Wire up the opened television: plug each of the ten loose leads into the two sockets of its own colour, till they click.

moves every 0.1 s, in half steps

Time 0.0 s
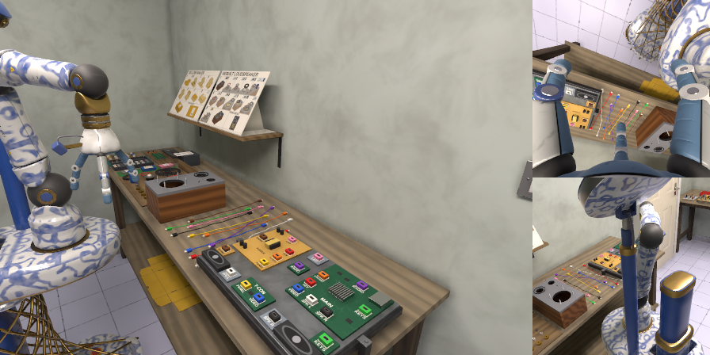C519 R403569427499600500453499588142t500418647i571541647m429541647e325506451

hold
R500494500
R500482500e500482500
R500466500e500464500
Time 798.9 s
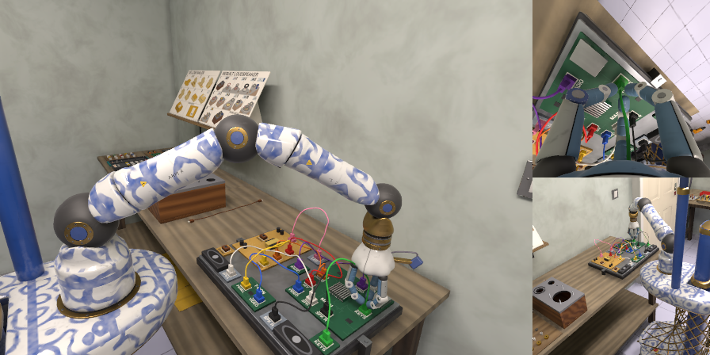C519 R564624396500600500434500425013t500484646i513508646m491510645e488531398

Rm493500502
Ri502501500
hold
hold
hold
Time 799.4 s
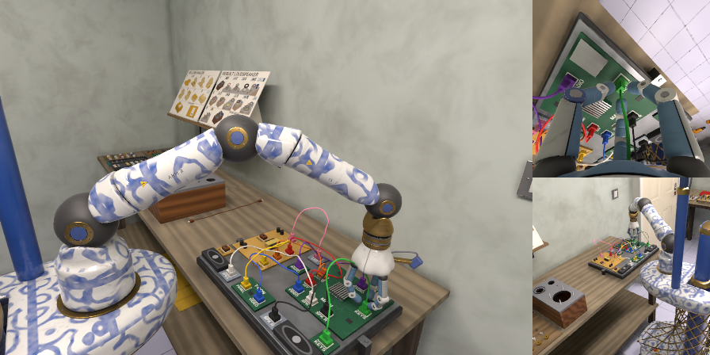C519 R564624396500600500434500425021t500481647i516510647m484509647e488531398

R500480500
R500460500
R498442499
R498432499500498500500
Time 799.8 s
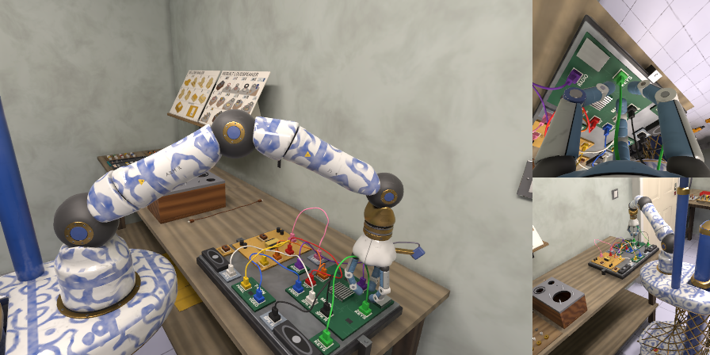C519 R564617396500600500434500425021t500481647i517510647m484509647e487527398

R500422500500490500500
R499418502500478500500
R499424504500460500500
R501430504500444500500
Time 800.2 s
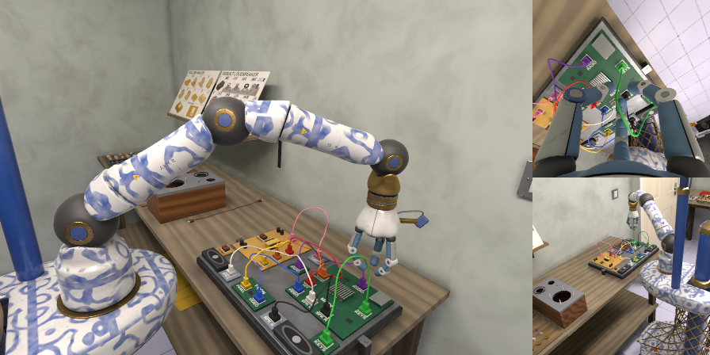C519 R564601396501600500444501417021t500481647i517510647m484509647e483522397

R499434504499436502500
R494434504497436501500
R479442505498434499500
R461452503500434500500e463452484
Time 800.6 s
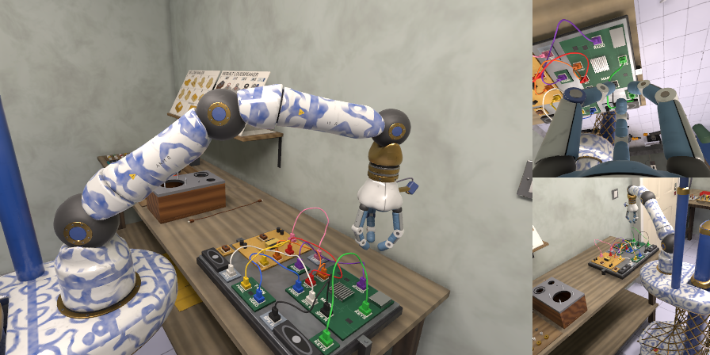C519 R562585397501600500495500400022t500481647i517510647m484510647e480517395

R445470499500434500500
R437488498500436500500
R436498500499446502500
R441500498499458502500
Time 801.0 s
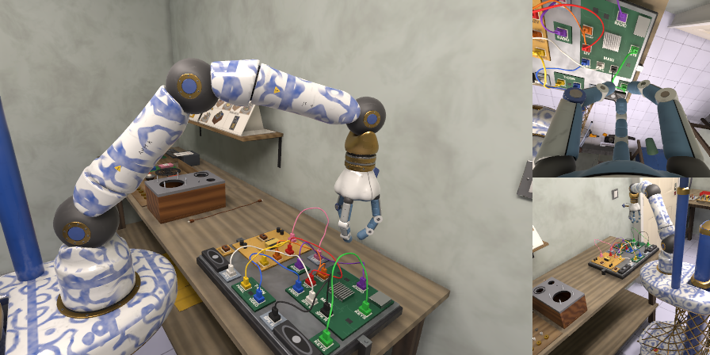C519 R549581397501600500541500409022t500481647i517510647m484510647e468505391

R454500498499474502500
R465498498499488502500
R481500499
hold
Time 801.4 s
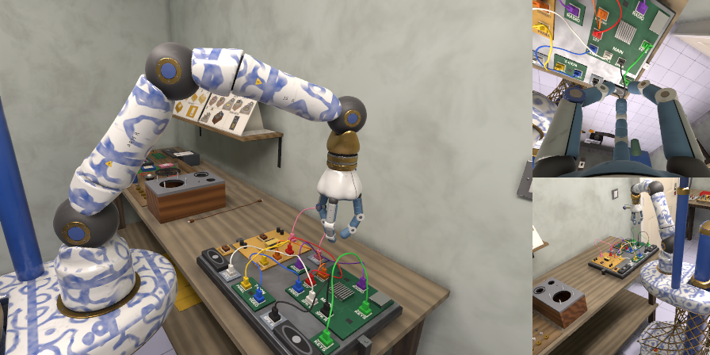C519 R541581397501600500553499415022t500481647i517510647m484510647e461500390

hold
hold
R499506497500480500500
R498512493500458500500
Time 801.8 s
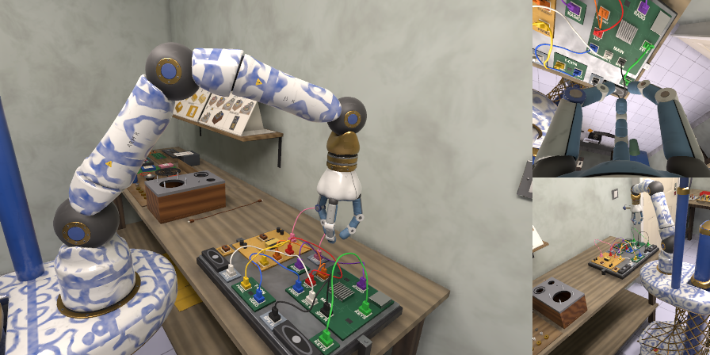C519 R541582397500600500557500418022t500481647i517510647m484510647e462500390

R499514491500442500500
R498514493500434500500
R499512496500432500500
R499512496500432500500
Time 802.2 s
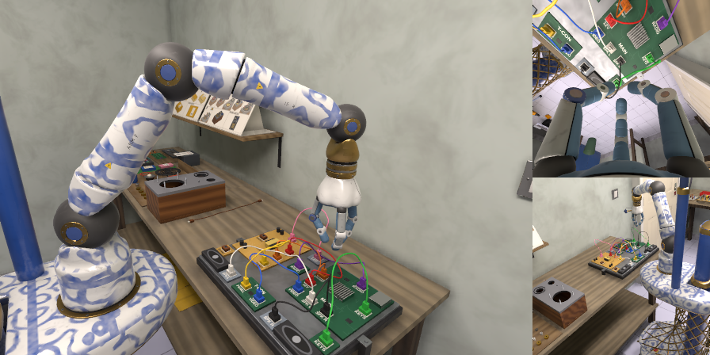C519 R540585395500600500589500454022t500481647i517510647m484510647e462500387

R499514496500430500500
R499514496500430500500
R499512497500434500500
R499514497498438499500
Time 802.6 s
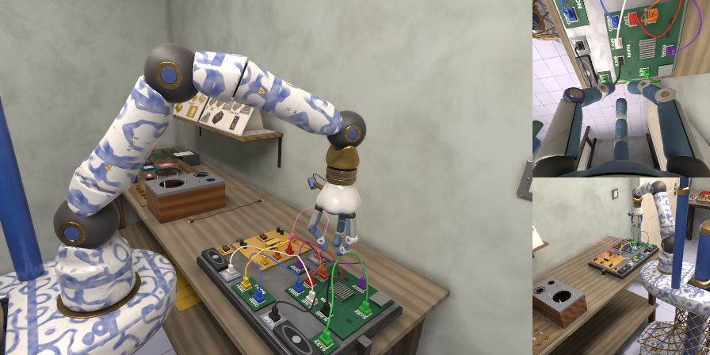C519 R540588394500600501600500504022t500481647i517510647m484510647e463500385

R499526497498454499500
R501540498500472500500
R501560498500486500500
R501576498e527518491
